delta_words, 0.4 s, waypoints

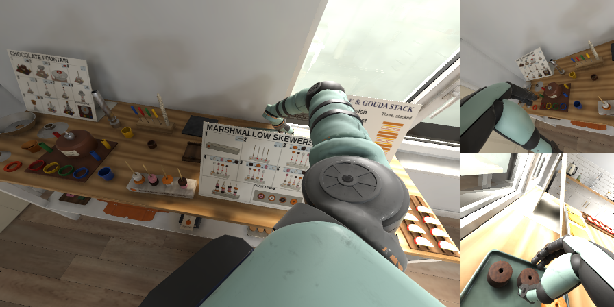R 330 574 602, 10 95 29, 95 0 -32, 36, tips 13 15 104, 17 63 105, 4 63 105. L -345 88 118, 0 100 0, 62 0 -78, 81, tips 13 10 103, 18 -89 104, 3 -90 105. Base. Head -39 47. Camera 607, 5 78 63, 100 -6 0

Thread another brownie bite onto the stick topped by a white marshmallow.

R down 12 near 1 tipaway 0 close 13t500506500i500491500m500492500 L right 0 tipaway 0 B500500500
